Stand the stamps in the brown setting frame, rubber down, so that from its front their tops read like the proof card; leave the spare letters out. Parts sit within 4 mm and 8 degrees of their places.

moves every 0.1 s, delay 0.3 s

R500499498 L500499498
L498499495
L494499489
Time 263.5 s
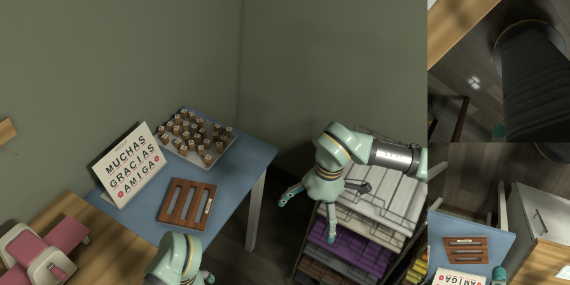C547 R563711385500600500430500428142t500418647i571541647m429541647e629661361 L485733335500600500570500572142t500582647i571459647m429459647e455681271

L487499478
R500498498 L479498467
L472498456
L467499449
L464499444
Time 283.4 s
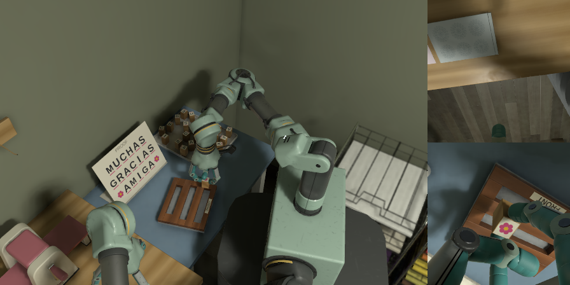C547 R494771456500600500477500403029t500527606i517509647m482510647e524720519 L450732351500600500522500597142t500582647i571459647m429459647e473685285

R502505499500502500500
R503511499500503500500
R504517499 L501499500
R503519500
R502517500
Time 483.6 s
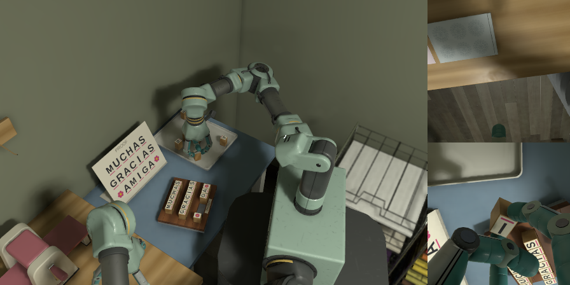C547 R485766479500600501531501405029t500527606i517508648m482510647e537719525 L451732351500600500522500597142t500582647i571459647m429459647e473685285

R510505438499525500500
R508504452499520500500
R506503466499514500500
R504501481
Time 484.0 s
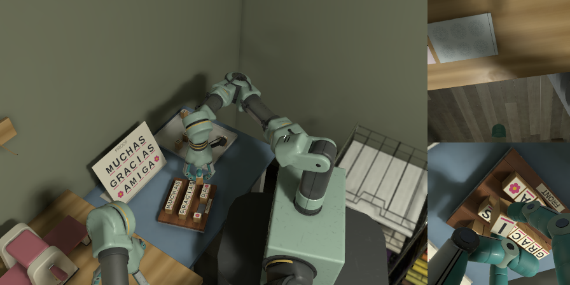C547 R488768454500600501496501400029t500527606i517508648m482510647e517723515 L450732351500600500522500597142t500582647i571459647m429459647e473685285

hold
hold
hold
hold
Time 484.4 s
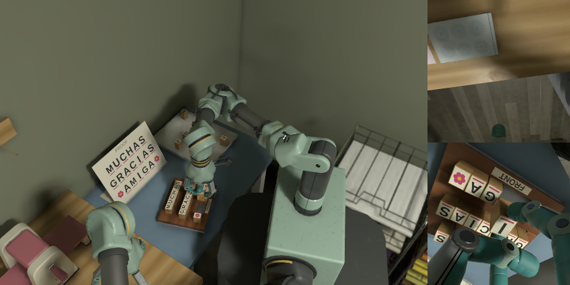C547 R490769441500600500478500403029t500527606i517508648m482510647e505727507 L450732350500600500522500597142t500582647i571459647m429459647e473685285

hold
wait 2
R501500501
hold
hold
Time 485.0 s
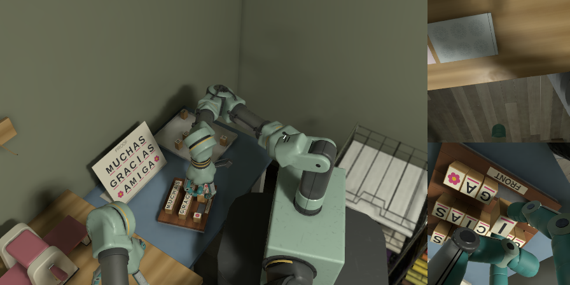C547 R490769440500600500477500403029t500527606i517508648m482510647e505727506 L450732350500600500522500597142t500582647i571459647m429459647e473685285

hold
hold
R502501500500503500500
R503504500500506500500
R503509500
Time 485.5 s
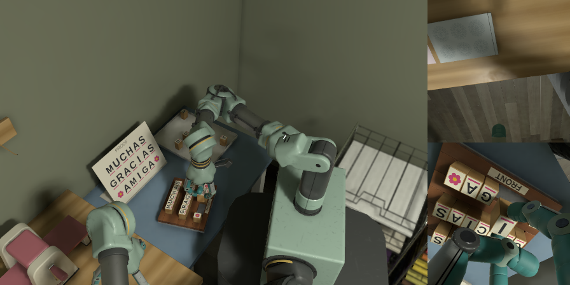C547 R490770440500600500477500403029t500527606i517508648m482510647e505728506 L450732351500600500522500597142t500582647i571459647m429459647e473685285

R502514500
R501518501
R501520501
R501519502
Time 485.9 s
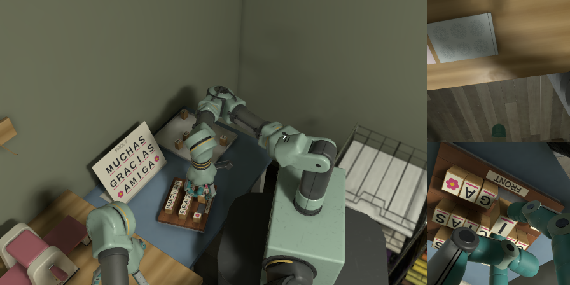C547 R491772440500600500472500404029t500527606i517508648m482510647e505729506 L450732350500600500522500597142t500582647i571459647m429459647e473685285

R502516502
R502512502
R501508501
R501504501
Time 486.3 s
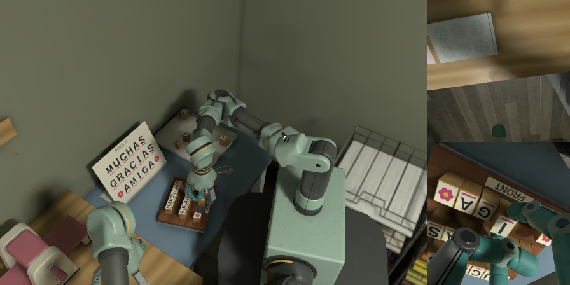C547 R491778441500600500472500404029t500527606i517508648m482510647e507733507 L450732351500600500522500597142t500582647i571459647m429459647e473685285

hold
hold
hold
Ri506503500m494503500
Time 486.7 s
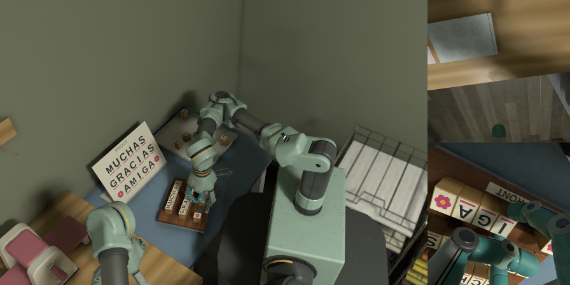C547 R491781441500600500472500404029t500527606i517508648m482510647e508736508 L450732351500600500522500597142t500582647i571459647m429459647e473685285

Ri508505500m491505500
Ri511506500m490506500
Ri505503500m495503500
Ri499500500m501499500
Ri495498500m505497501
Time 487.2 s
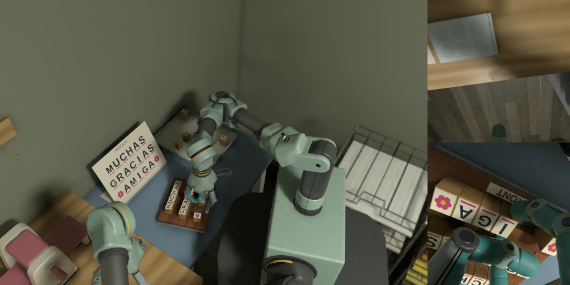C547 R491781441500600500472500404037t500527606i522511647m477513647e508736508 L450732351500600500522500597142t500582647i571459647m429459647e473685285

Rm509495501
Rm505497500
Rm501500499
Ri500500499m498501499
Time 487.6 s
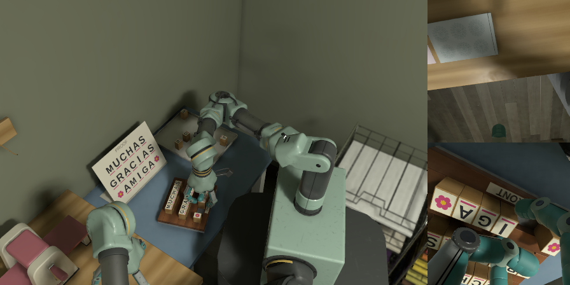C547 R491781441500600500472500404037t500527606i523512647m477513647e508736508 L450732351500600500522500597142t500582647i571459647m429459647e473685285

hold
Rm498501500
Ri500501500
hold
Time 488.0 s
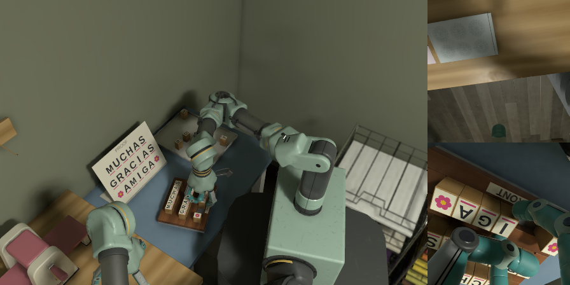C547 R491781441500600500472500404034t500527606i521511647m480511646e508736508 L450732351500600500522500597142t500582647i571459647m429459647e473685285

R501496500
R501491500
R502484503
R503478508500501500500
R507478521500502500500
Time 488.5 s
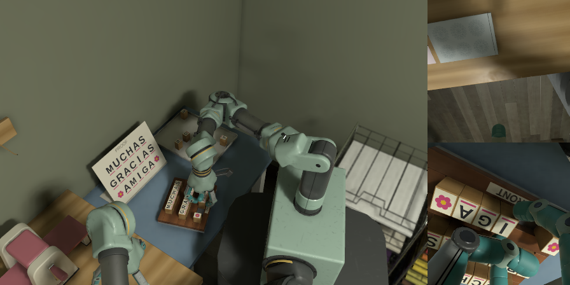C547 R491781441500600500472500404035t500527606i521512647m479512647e508736508 L450732351500600500522500597142t500582647i571459647m429459647e473685285

R510483536500503500500
R515490552500504500500
R518494565500505500500
R520497574500505500500
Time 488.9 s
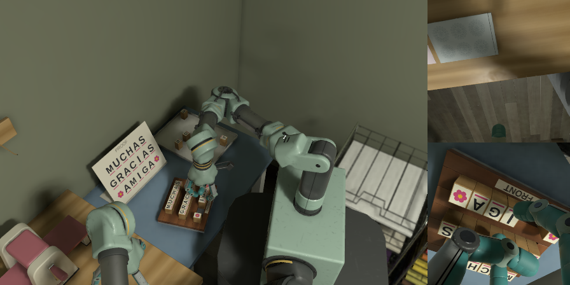C547 R492775445500600500471500404035t500527606i521512647m479512647e509732509 L450733350500600500522500597142t500582647i571459647m429459647e473685285

R521498578500505500500
R521500580500506500500
R522501580501506500500
R522503579501506500500
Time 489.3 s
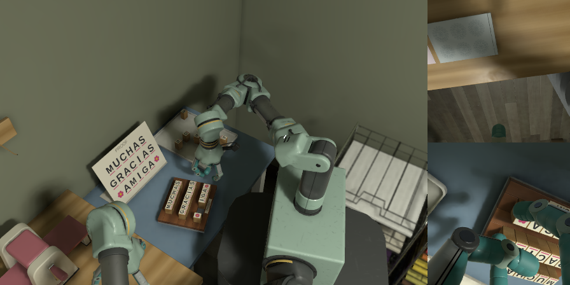C547 R497773466500600500466499406035t500527606i521512647m479512647e531729522 L451732351500600500522500597142t500582647i571459647m429459647e473685285

R521504576501505500500
R520506571501505500500
R517506563501504500500
R514506552501504500500
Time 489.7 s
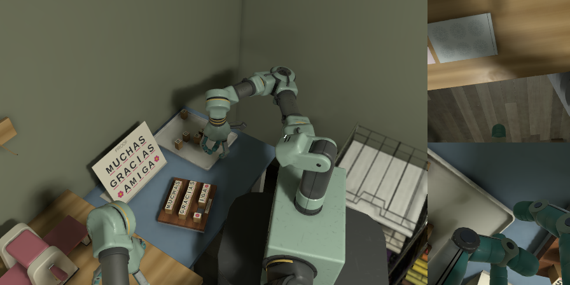C547 R504774492500600499460499408035t500527606i521512647m479512647e560726529 L451732351500600500522500597142t500582647i571459647m429459647e473685285

R511505538
R507503524501502500500
hold
R502499504
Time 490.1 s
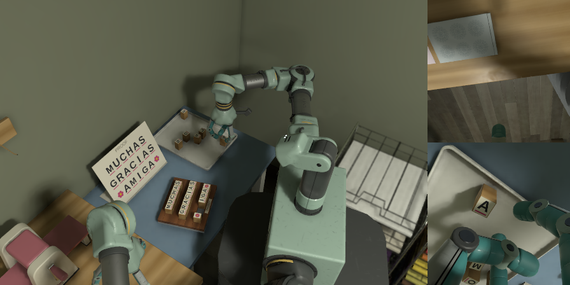C547 R509776513500600499455499410035t500527606i521512647m479512647e577724529 L451732351500600500522500597142t500582647i571459647m429459647e473685285

hold
hold
hold
hold
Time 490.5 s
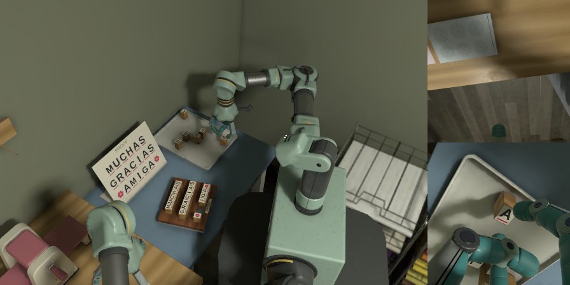C547 R510777517500600500454500411035t500527606i521512647m479512647e580723528 L450732351500600500522500597142t500582647i571459647m429459647e473685285

hold
R500498498
hold
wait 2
R501503499
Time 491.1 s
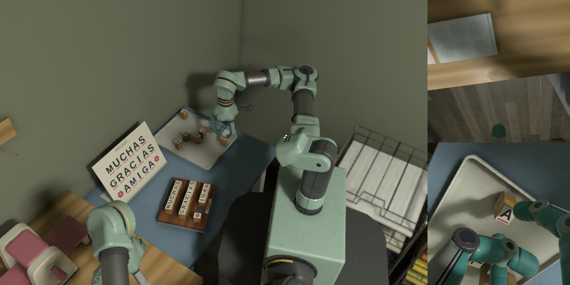C547 R511777517500600500454500411035t500527606i521512647m479512647e580723528 L451732351500600500522500597142t500582647i571459647m429459647e473685285

R502508501
R502512501
R502512500
R501511500
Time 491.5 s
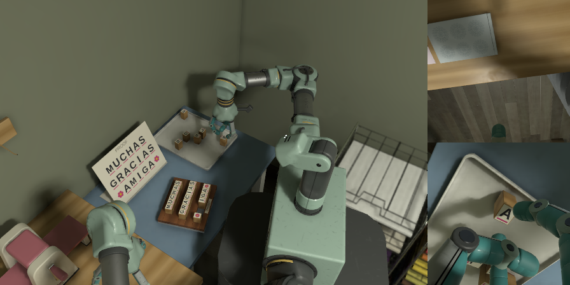C547 R510778517500600500454500411035t500527606i521512647m479512647e580723528 L451732351500600500522500597142t500582647i571459647m429459647e473685285

R501508499
hold
R501501499
hold
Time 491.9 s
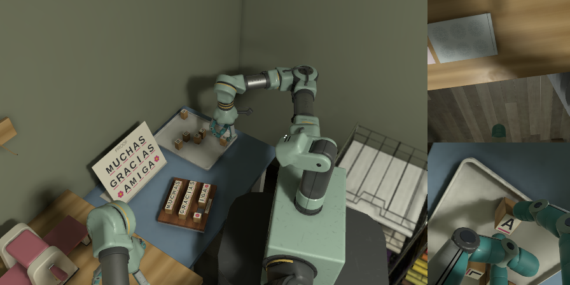C547 R511782517500600500454500411035t500527606i521512647m479512647e580724528 L451732351500600500522500597142t500582647i571459647m429459647e473685285

hold
hold
hold
Ri495497500m505497500
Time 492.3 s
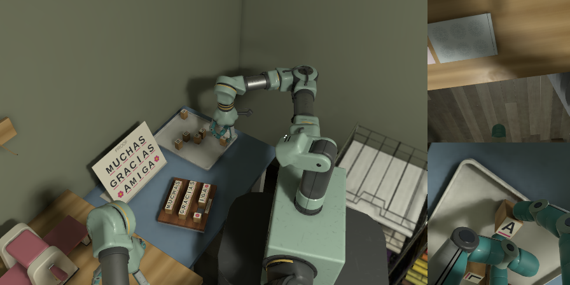C547 R511783517500600500454500411035t500527606i521512647m479512647e580724528 L451732351500600500522500597142t500582647i571459647m429459647e473685285

hold
hold
Ri497498499m504498499
Ri495498499m506498499
Ri493498498m508498498
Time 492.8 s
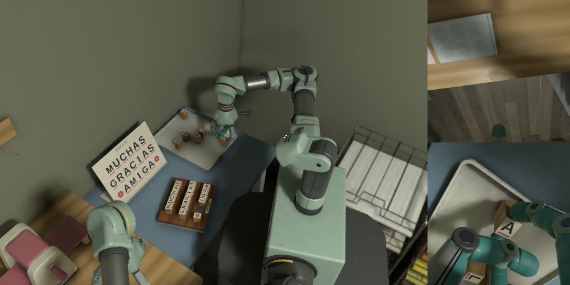C547 R511783517500600500454500411031t500527606i519510647m481510647e580724528 L451732351500600500522500597142t500582647i571459647m429459647e473685285

Ri491498498m509498498
Ri490498497m510499497
Ri489499496m511499496
hold
hold
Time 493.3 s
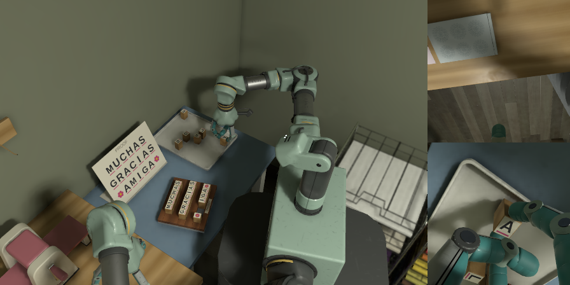C547 R511783517500600500454500411029t500527606i518509647m482509647e580724528 L451732351500600500522500597142t500582647i571459647m429459647e473685285

hold
R501492499
R501484499
R500473499
R500465498500499500500
R499462495500495500500
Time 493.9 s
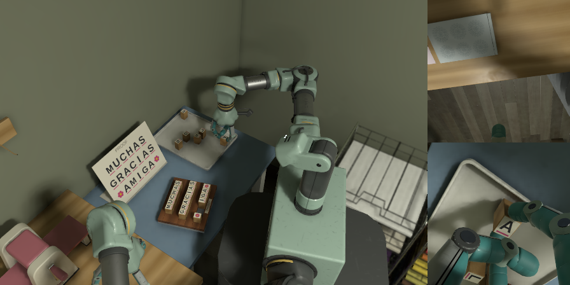C547 R511783517500600500454500411029t500527606i518509647m483509647e580724528 L451732351500600500522500597142t500582647i571459647m429459647e473685285

R498463490500490500500
R494473482500479500500
R491483473500469500500
R488492464500459500500
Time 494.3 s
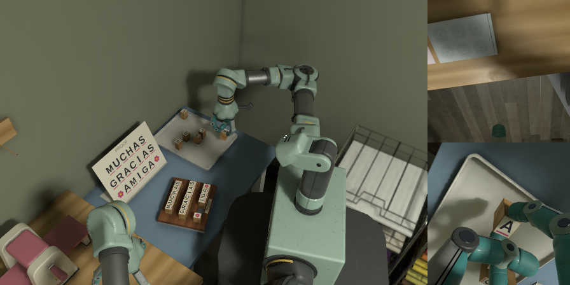C547 R511773517500600500456500410029t500527606i518509647m483509647e580723528 L451732351500600500522500597142t500582647i571459647m429459647e473685285

R486496457500452500500
R484498453500448500500e463500501 Le499501501
R484499451500446500500
R484499450500445500500
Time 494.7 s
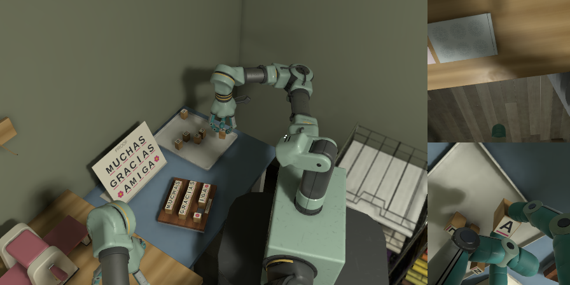C547 R508767510500600500484500401029t500527606i518509647m483509647e574723529 L451732351500600500522500597142t500582647i571459647m429459647e473685285

R485498448500445500500
R485498448500445500500
R486498447500445500500
R487499447499445500500
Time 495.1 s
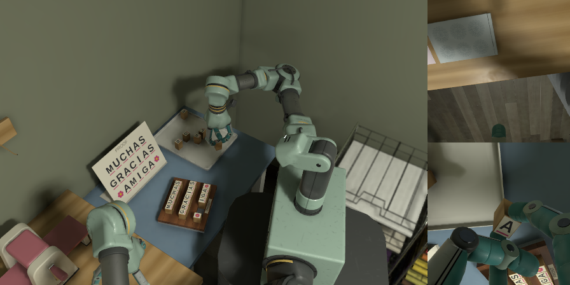C547 R502767495500600500542500409029t500527606i518509647m483509647e561723529 L450732351500600500522500597142t500582647i571459647m429459647e473685285

R487499446499445500500
R488499447499445500500
R489499446500445500500
R490499446500445500500
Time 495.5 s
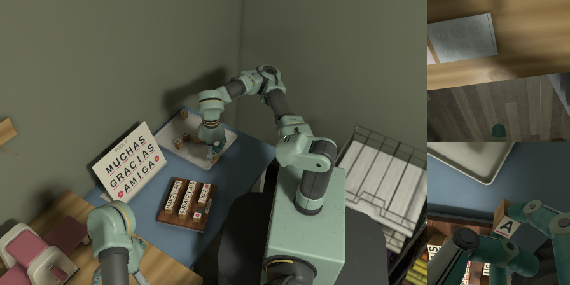C547 R497766478500600501588500452029t500527606i518509647m483509647e545722527 L450732351500600500522500597142t500582647i571459647m429459647e473685285

R490499446500445500500
R491500447499445500500
R492501448499446500500
R493502450499447500500
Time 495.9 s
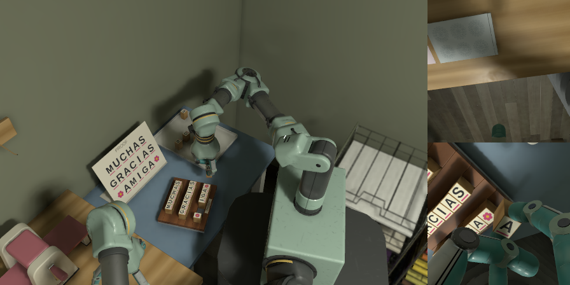C547 R493767460500600501599500512029t500527606i518509647m483509647e526721520 L450732351500600500522500597142t500582647i571459647m429459647e473685285

R494503452499449500500
R495504457499454500500
R496505463499460500500
R498504472500469500500
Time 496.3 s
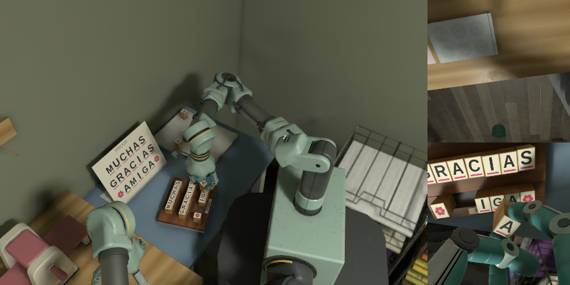C547 R490767443500600501574499568029t500527606i518509647m483509647e509718509 L450732351500600500522500597142t500582647i571459647m429459647e473685285

R499503480500478500500
R500501489
R500500495499494501500
hold
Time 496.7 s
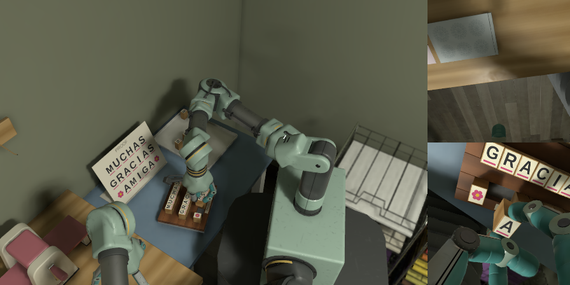C547 R488769431501600500534499594029t500527606i518509647m483509647e498716499 L450732350500600500522500597142t500582647i571459647m429459647e473685285

hold
hold
hold
hold
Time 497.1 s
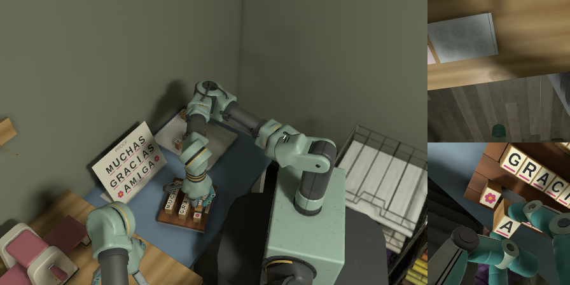C547 R487769428500600500523500597029t500527606i518509647m483509647e496716497 L450732350500600500522500597142t500582647i571459647m429459647e473685285

R502499501
R502500502
hold
hold
hold
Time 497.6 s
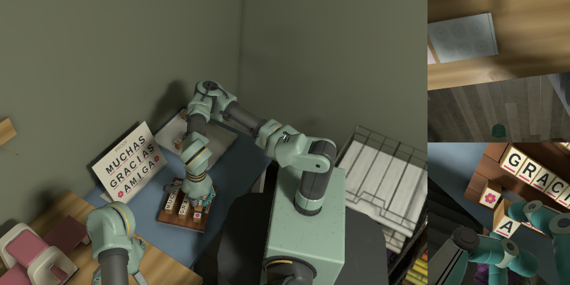C547 R488769428500600500523500597029t500527606i518509647m483509647e496716497 L450732350500600500522500597142t500582647i571459647m429459647e473685285

hold
hold
R501500500
R501503500499501500500
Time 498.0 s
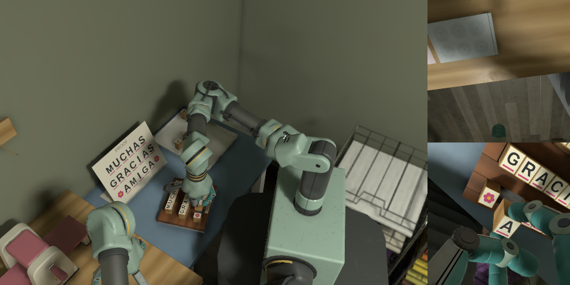C547 R488770428500600500523500597029t500527606i518509647m483509647e497716497 L450732350500600500522500597142t500582647i571459647m429459647e473685285

R501508500
R501513500
R501518500
R501521500
R501519499
R501516498
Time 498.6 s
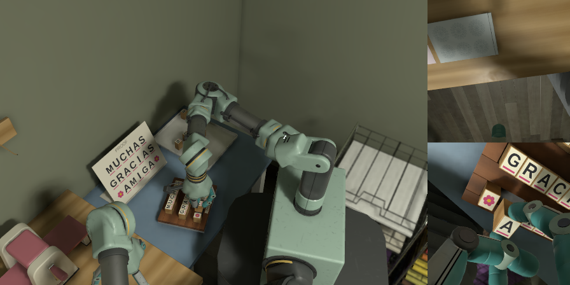C547 R488772428500600499524501597029t500527606i518509647m483509647e497718498 L450732350500600500522500597142t500582647i571459647m429459647e473685285

R501511498
R501508498
hold
R501502500
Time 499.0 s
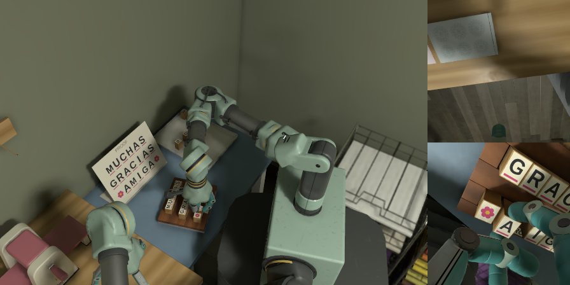C547 R488779428500600499524501597029t500527606i518509647m483509647e496722498 L450732350500600500522500597142t500582647i571459647m429459647e473685285

hold
hold
Ri504503500m496503500
Ri507504500m493504500
